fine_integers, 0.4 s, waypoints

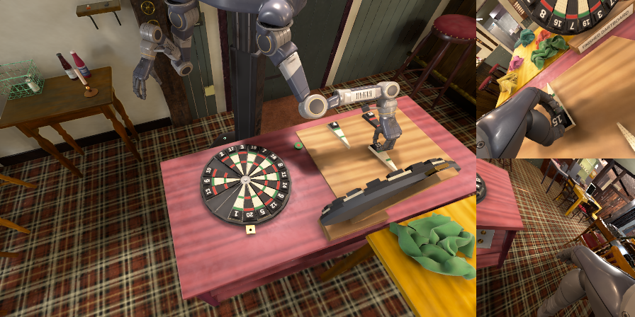R 335 -265 184, 0 0 -100, 100 0 0, 96, tips 15 -12 123, 21 106 124, 4 106 125, -13 107 122, -28 104 102. L 49 738 57, 0 0 -100, -66 -76 0, 21, tips 15 -28 124, 24 -63 125, 6 -64 125, -10 -43 56, -22 -41 51. Base. Camera 904 545 887, -49 -31 -82, -50 87 -3
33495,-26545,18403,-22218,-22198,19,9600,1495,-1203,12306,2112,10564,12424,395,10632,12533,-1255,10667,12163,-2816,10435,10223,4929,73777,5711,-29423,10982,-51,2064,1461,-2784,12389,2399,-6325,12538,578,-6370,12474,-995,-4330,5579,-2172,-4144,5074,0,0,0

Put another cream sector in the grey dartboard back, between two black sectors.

33490,-26540,18414,-22214,-22192,9,9600,1492,-1200,12307,2112,10562,12425,393,10631,12533,-1256,10666,12164,-2816,10434,10224,7514,72666,9302,-29701,10242,-35,602,1681,-4935,11703,2189,-5227,12119,542,-5367,12071,-1007,-4357,5558,-2132,-4145,5072,1,-1,0
